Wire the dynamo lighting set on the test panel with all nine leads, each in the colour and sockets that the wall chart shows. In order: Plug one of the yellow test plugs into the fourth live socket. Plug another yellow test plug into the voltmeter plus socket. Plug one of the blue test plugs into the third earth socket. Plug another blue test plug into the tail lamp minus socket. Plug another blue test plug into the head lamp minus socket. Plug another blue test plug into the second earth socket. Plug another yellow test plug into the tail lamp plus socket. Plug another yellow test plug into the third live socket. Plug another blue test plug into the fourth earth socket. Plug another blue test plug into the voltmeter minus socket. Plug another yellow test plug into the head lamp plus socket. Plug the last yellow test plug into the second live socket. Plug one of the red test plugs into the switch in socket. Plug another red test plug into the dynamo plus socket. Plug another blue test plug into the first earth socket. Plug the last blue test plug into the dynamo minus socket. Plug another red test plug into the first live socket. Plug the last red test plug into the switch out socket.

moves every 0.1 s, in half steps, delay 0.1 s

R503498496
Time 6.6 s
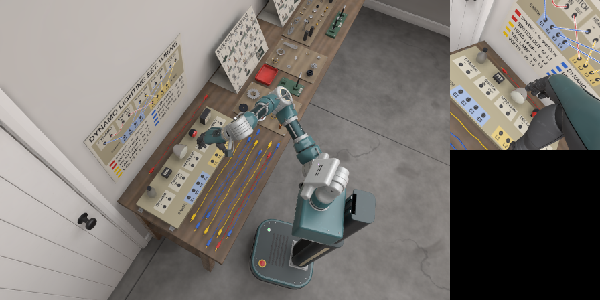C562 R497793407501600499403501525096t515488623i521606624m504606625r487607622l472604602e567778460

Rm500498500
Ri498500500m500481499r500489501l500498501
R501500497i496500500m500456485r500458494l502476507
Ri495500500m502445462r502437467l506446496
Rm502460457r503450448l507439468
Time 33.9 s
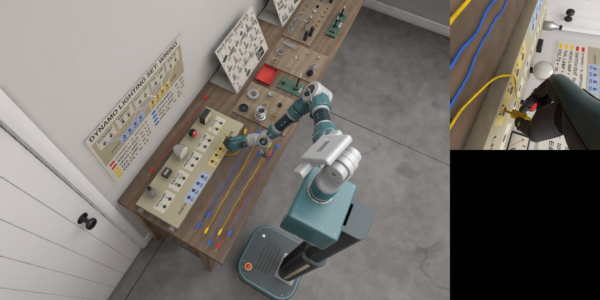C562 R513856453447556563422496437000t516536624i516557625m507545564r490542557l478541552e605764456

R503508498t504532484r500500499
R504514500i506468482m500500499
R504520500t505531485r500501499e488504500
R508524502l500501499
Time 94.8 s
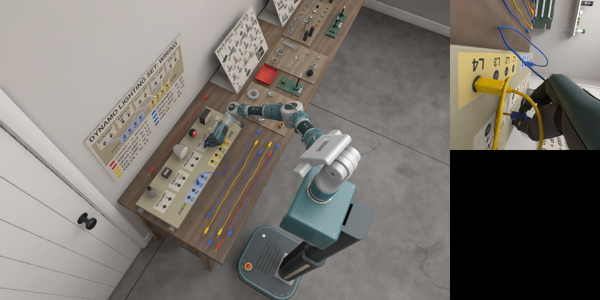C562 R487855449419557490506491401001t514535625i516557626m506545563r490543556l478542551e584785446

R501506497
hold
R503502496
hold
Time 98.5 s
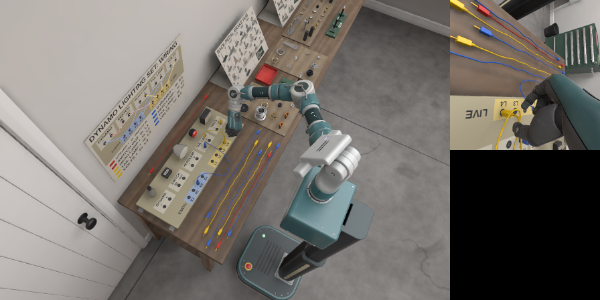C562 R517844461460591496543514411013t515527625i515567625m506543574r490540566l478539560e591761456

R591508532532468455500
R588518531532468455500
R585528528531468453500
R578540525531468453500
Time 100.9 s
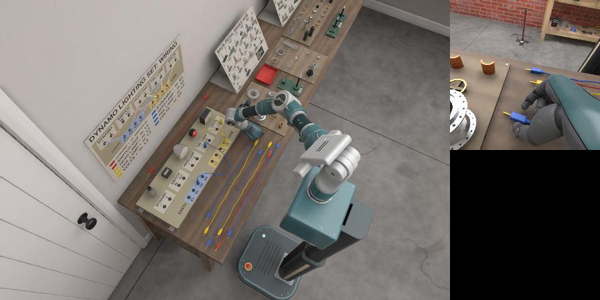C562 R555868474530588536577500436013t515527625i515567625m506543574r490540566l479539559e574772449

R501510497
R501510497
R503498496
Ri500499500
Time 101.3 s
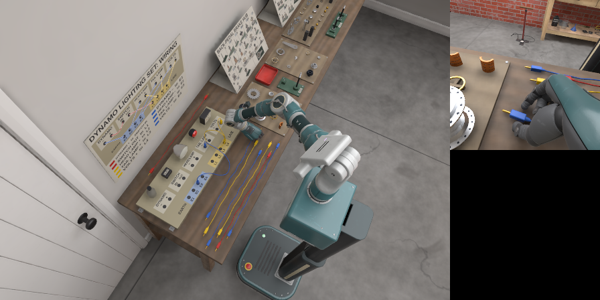C562 R555870474530588536577500436012t516528624i515567625m506543574r490540566l479539559e573773449

Rt498500500
Rt499500500
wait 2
Rt499503500i500497500
Rt499505500i500495500
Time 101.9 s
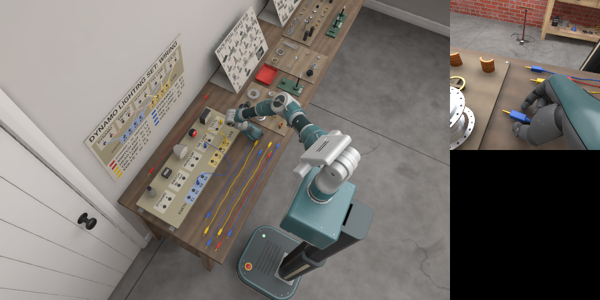C562 R555870474530588536577500436012t516527625i515566625m506543574r490540566l479539559e573773449

Rt499505500i500495500
Rt499506500i500494500
Rt499506500i500495500
Rt499506500i501494500
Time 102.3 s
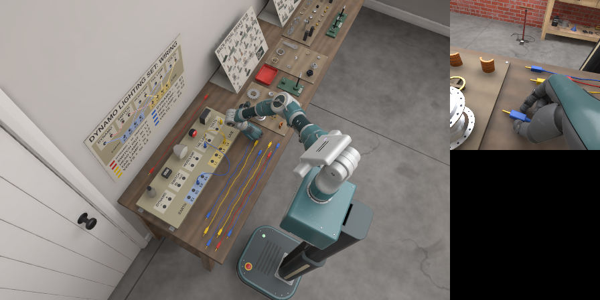C562 R555870474530588536577500436005t516532625i515561626m506543574r490540566l479539559e573773449

hold
Rt500507498i501494498m500500499r500500499
Rt500512495i502489495m500500497r500500497l500500498
R502500499t501516494i503485494
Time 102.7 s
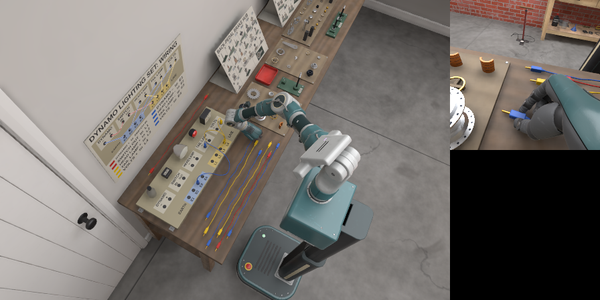C562 R555870474530588536577500436001t516535625i516558626m506544574r490540566l479539559e573773449

Rt500511496i501490496m500500497r500500497l501500497
Rt500506498i500494498m500500497r500500497
Rm500500497l500500498
Rm500500497r500500497l500500498
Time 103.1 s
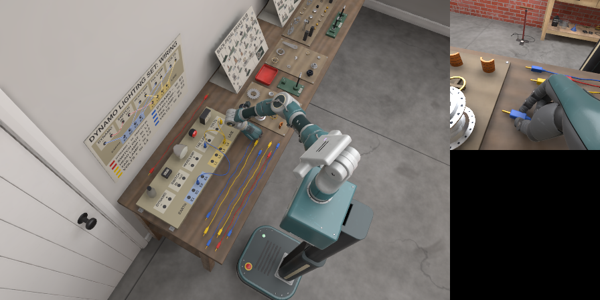C562 R555870474530588536577500436001t516535624i516558625m506544569r491540561l479539556e573773449

Rm500500497l500500498
hold
Rm500500498r499501499l500501499
R500494496
R494474490499502503500
R486448483498506508500t501507498r500501499l500501499
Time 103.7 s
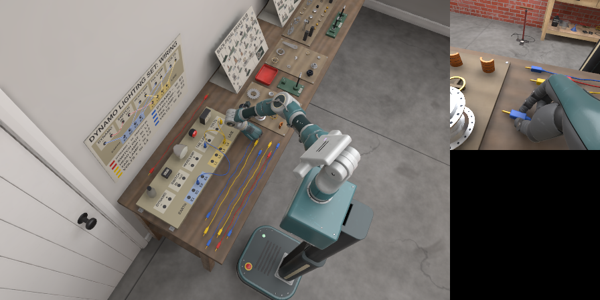C562 R555869474530588536577500436001t515535624i516558625m507544566r490541559l479540554e573773449

R467420470492516523500t501508498i501493498
R444404458486526537500m500500499r500501499
R422402447482532546500t501509497i502491497m500501498r500501499
R409414439482534549500t501510497i502489496r500501498l500501499
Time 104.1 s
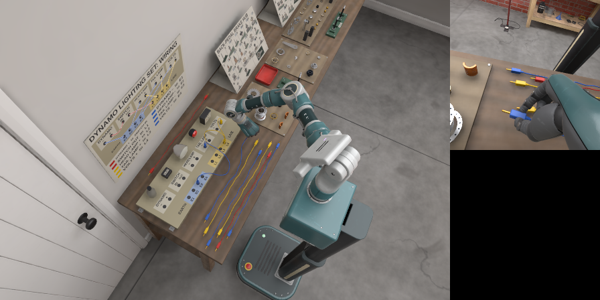C562 R546853467516595527567509427001t516535624i516558626m507544565r490542558l478541553e582762454

R398428433481534552500t501511497i502488496m500501498
R392440430481534552500t502513496i502487495
R388452430482534554500t502515495i502486495l500500499
R386462426482534554500e510500501
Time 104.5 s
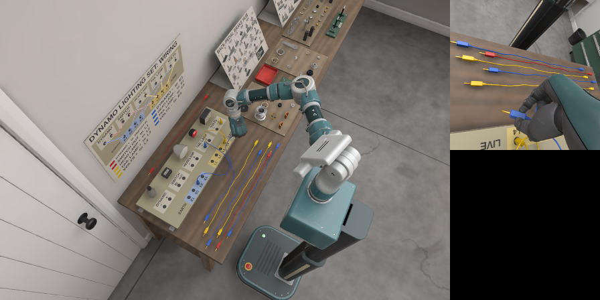C562 R524838453486598514542519411001t516535624i516557625m507545563r490543556l478542552e590756457

R384472423480534555500
R381480422479534553500
R381494422481534552500
R381508422482534554500
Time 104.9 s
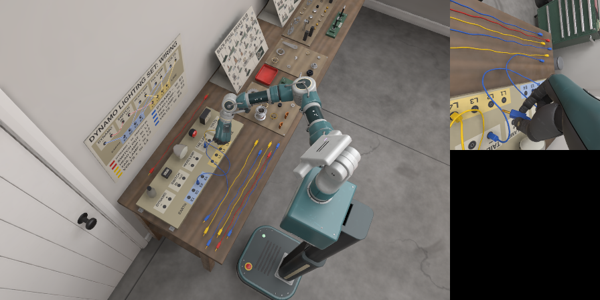C562 R499832438455589509513516402001t516536624i516557625m507545563r490543556l478542551e591758457

R385530422480534555500
R396550428482534554500
R422572443484532550500
R451582461488526544500
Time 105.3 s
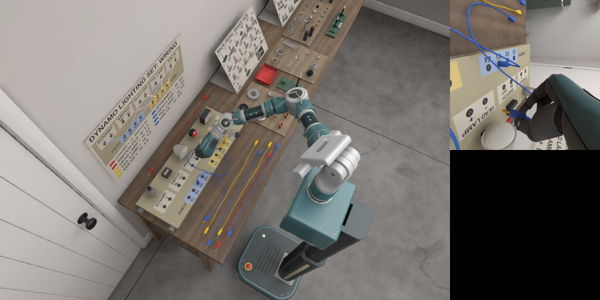C562 R475838424428569512485502401001t516536624i516557625m507545563r490543556l478542551e586771453

R482574480491518528500
R498552492496510514500
R502526499498504505500t501512496i502488495
R501510497499502503500t501507498i501492498
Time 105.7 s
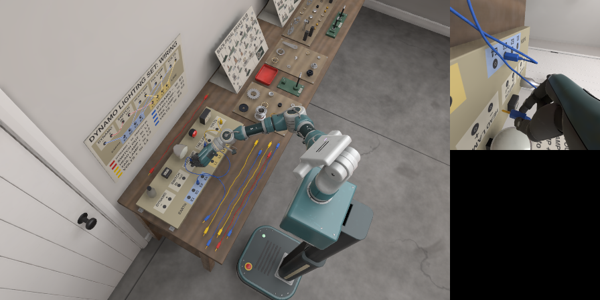C562 R470850421419557517475494403001t516536624i516557625m507545563r490543556l478542551e588790444

Rt501506498i501494498l501500501
Rm500499501r500500501
Rl501499501
Rm500499502
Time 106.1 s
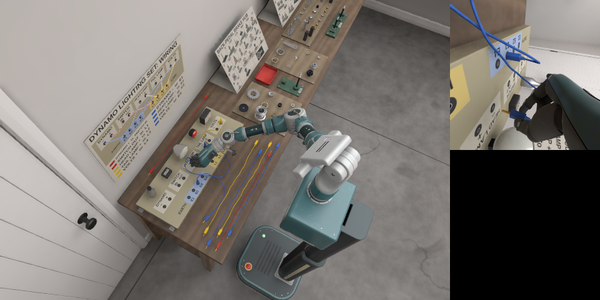C562 R470851422419556518474493404001t516535624i516557625m507545564r490543557l478542552e589792443

R500502496502500499500
R500508496
R498510497503500501500
R500512496
R500510496
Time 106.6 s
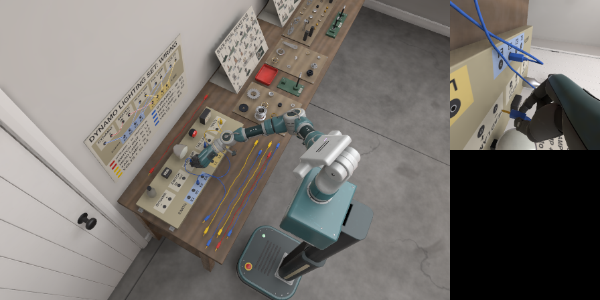C562 R470852421419556518474494404001t516535624i516558625m507544565r490543557l479541552e588793442

R500510496
R501508497
R501508497
R501506497
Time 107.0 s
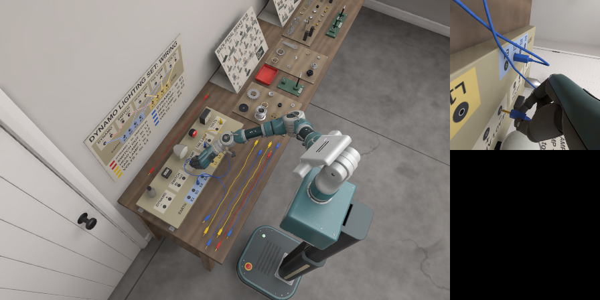C562 R470855421419556518474494404001t516535624i516558625m507544565r490543557l479541552e588795441

R501506497
hold
R502502495502500499500
hold
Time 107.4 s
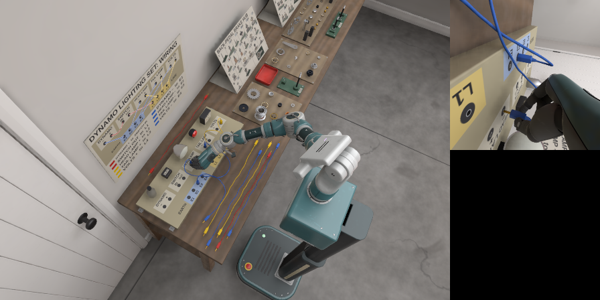C562 R470856421419556518474494404001t516535624i516558625m507544565r490543557l479541552e588796440

R501500497
hold
hold
R503500498
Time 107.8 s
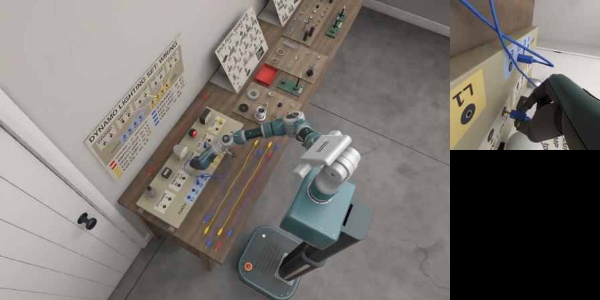C562 R470856421419556519474495404001t516535624i516558625m507544565r490543557l479541552e588795440

hold
R505500497
hold
R503500498
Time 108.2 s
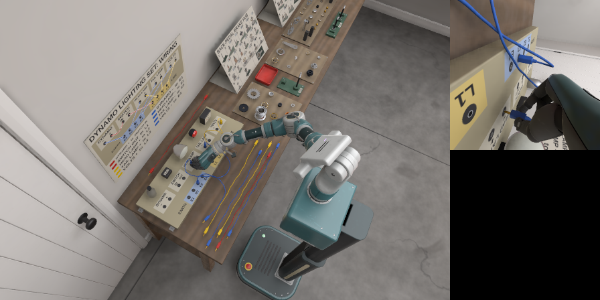C562 R470856421419556519474495404001t516535624i516558625m507544565r490543557l479541552e588795440

hold
hold
hold
R502500499t502510497i502489496r500500501l500500501
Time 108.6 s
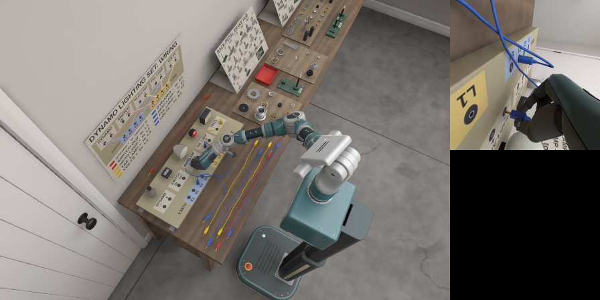C562 R471856421419556519474495404001t516535624i516558625m507544565r490543557l479541552e588795440

R502502499t502516495i503484494m500500499r499500500
R502508499m500501499l500501499
R502514499t502517494i503482493m500501498r500500498
R501516502t502520492i503479491r500501498
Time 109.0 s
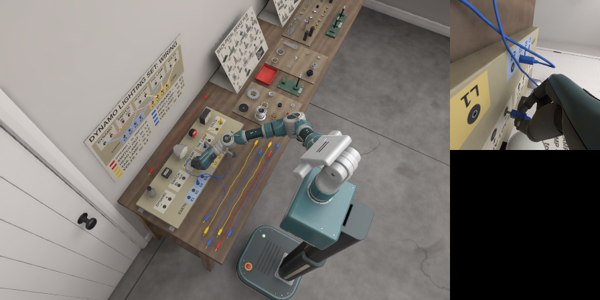C562 R471857421419556519474495404000t516536624i516557625m507545564r489542557l478541552e588796440

R502516503t503523491i504475489
R503520505t504526489i503472486
R502522508t506529487i501468483
R498522508t509532485i505466481
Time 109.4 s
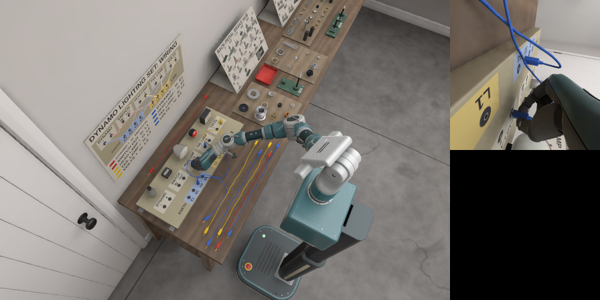C562 R471860422419556518475494403000t512537624i517557625m507545563r490543556l478542551e588798438

R498518508
R500516509t511531485i507467482
R505516509
hold
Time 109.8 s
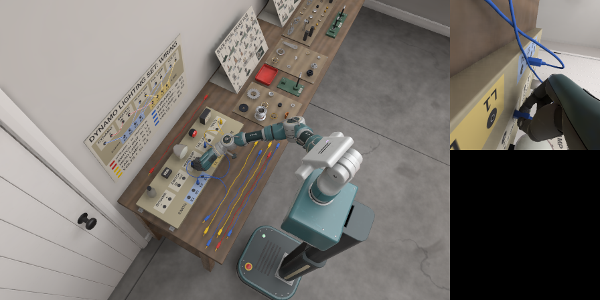C562 R471861422419555518475494403000t512538623i516558625m507545563r490543556l478542551e588799437

hold
R503508501t509523490i505474488
R500502496t503508498i501491497
R500500496t500499500i500501500
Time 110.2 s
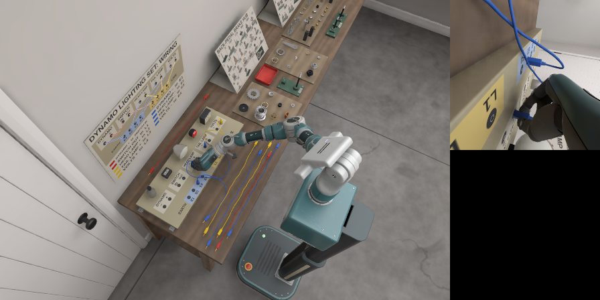C562 R471861422419555518474494403000t512537623i516558626m507545563r490543556l478542551e588799437

Rt500499500i500501500
R506490494500502500500t501498500i500501500
R511476491495504498500t501498500i500501500
R521456484483514494500t501494500i500505499m500500502r500499501l500499501
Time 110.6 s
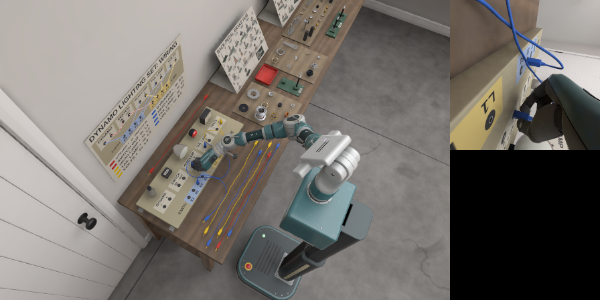C562 R472860421420556519473494404003t512535624i516561626m507545563r490543556l478542551e589798438

R526442472471524489500t502492500i500506499m500501504r500500503l500500503
R528440452462532485500i499504500m500499506r500499504l501498505
R525444438455538481500t502497500m500499503r500499503l500499503
R524456427451540482500m500498505r500497504l501498504
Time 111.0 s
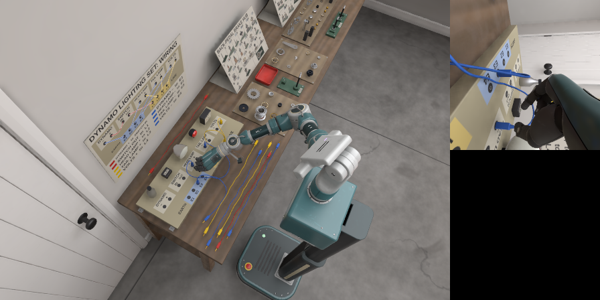C562 R478850415429567519455477414013t513528624i515567625m507545568r490542560l478540555e593789445

R523468423450540480500t501500501m499499505r500498504
R523480418450540480500m499500505l501499503
R520484418452540479500r500500502
R519492416453540481500r500500502l500500501
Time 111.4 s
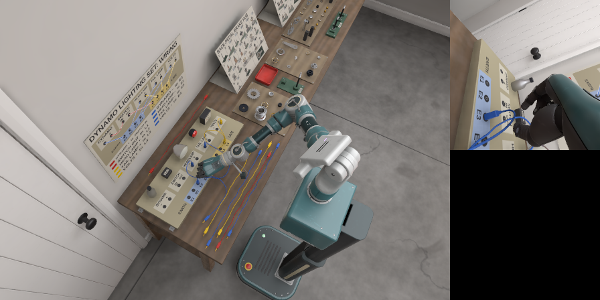C562 R483844399444582510429459442012t514527625i515567626m506543573r490540564l479539558e589779450

R519498419453540481500m500500501
R519504419453540481500
R519508419452540479500
R519514419450540480500
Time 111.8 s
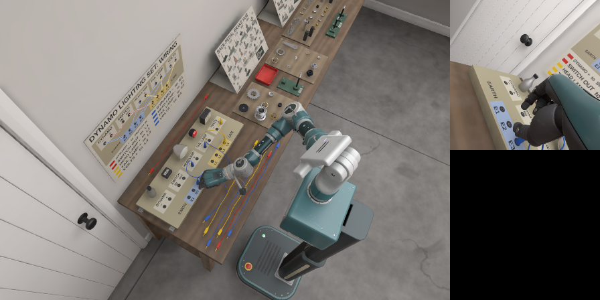C562 R487845382458591494412458480012t515527625i515567626m506543574r490540565l478539559e586786446

R518520421451540482500
R517528424453540481500e500564447
R515534428453540481500e501562444
R513546438453540481500e509560442
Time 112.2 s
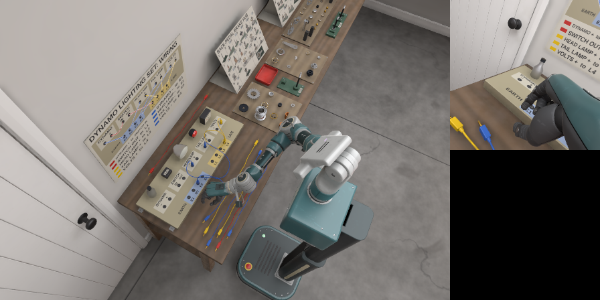C562 R491849365467590472406472520012t515527625i515566626m506543574r490540565l478539559e586800436

R511554450454540480500
R507554467459534484500
R502550483467528486500
R501540493480516493500
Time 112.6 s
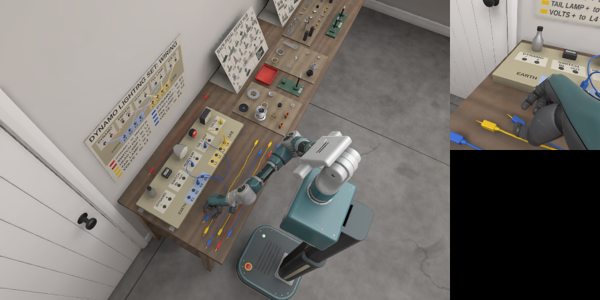C562 R493860356468583453413495550012t515527625i515566626m506543574r490540565l478539559e589811424

R498524497491508496500
R499512498
hold
hold
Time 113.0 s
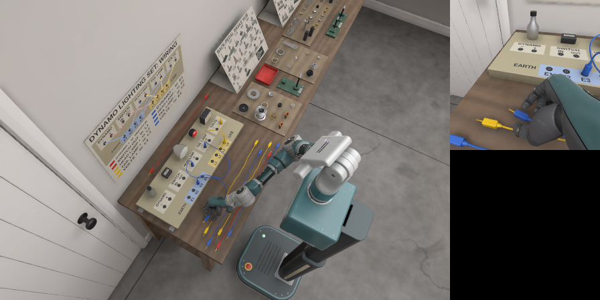C562 R493864355468580450416501555012t515527625i515566626m506543574r490540565l478539559e590814421

hold
R499500498501502502500
R496504500501508502500
R496506500502514499500
R496508500502516499500e498512480
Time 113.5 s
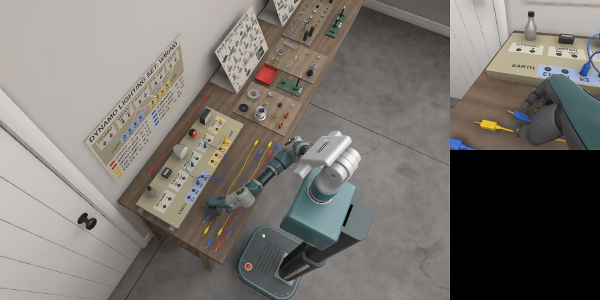C562 R492865356466580451418500558012t515527625i515566626m506543574r490540565l478539559e591815420

R494508501503516501500
R494508501501516502500
R496508497500510500500
R499510498
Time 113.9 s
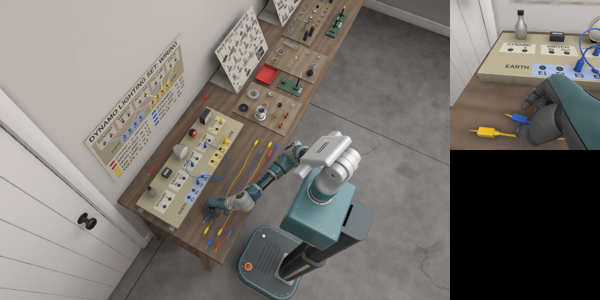C562 R490867357460581456425500566012t515527625i515566626m506543574r490540565l478539559e591818415

R499510498
R501510497
R501510497
R501510497
